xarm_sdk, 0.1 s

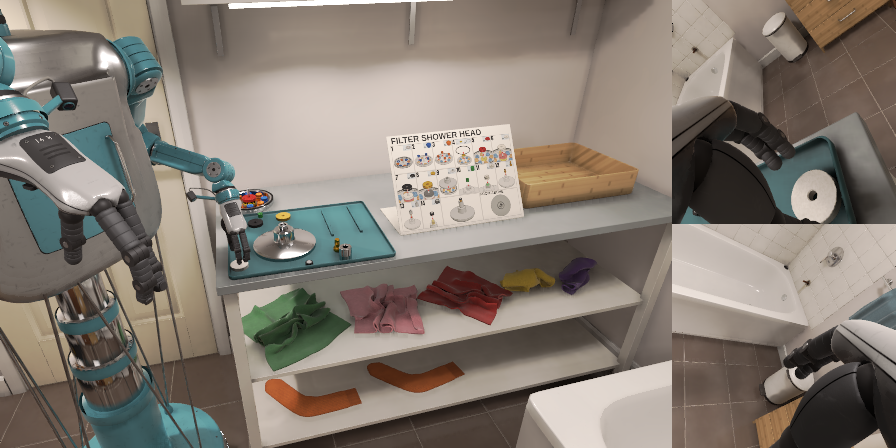R 524 -216 1229, 0 0 -100, 100 0 0, 96, tips 15 -12 123, 21 106 124, 4 106 125. L 171 328 849, 0 0 -100, -87 50 0, 58, tips 15 -10 124, 24 -83 125, 7 -83 125. Base. Camera 898 -427 1465, -43 77 -47, 88 48 -3
right.set_servo_cartesian([524.2, -216.1, 1228.9, -179.9, -0.1, 90.0])
right.set_gripper_position(850)
right.move_thumb(15.0, -12.0, 123.1)
right.move_index(21.2, 105.6, 124.3)
right.move_middle(4.0, 106.3, 125.3)
left.set_servo_cartesian([170.5, 328.4, 848.5, 179.9, 0.1, -120.0])
left.set_gripper_position(511)
left.move_thumb(14.9, -10.4, 124.4)
left.move_index(24.3, -83.0, 125.3)
left.move_middle(6.8, -83.2, 125.2)
base.move(0.0, 0.0, 0.0)

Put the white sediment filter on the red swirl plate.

right.set_servo_cartesian([524.1, -216.0, 1228.9, -179.9, -0.1, 90.0])
left.set_servo_cartesian([170.6, 327.4, 842.5, 179.9, 0.1, -120.0])
left.set_gripper_position(515)
left.move_thumb(15.0, -10.0, 124.4)
left.move_index(24.3, -83.2, 125.3)
left.move_middle(6.8, -83.4, 125.2)
base.move(0.1, -0.1, 0.0)
